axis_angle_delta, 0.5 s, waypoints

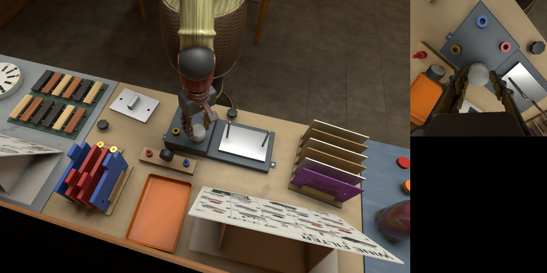R 583 120 117, 0 0 -100, -69 72 0, 49. Base. Camera 983 227 785, -49 -10 -87, -23 97 2

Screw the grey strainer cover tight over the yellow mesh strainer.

position: -0.1 0.0 -0.1; rotation: 0.00 0.00 -1.00 19.9; gripper: 6.0
base: 0.0 0.0 0.0
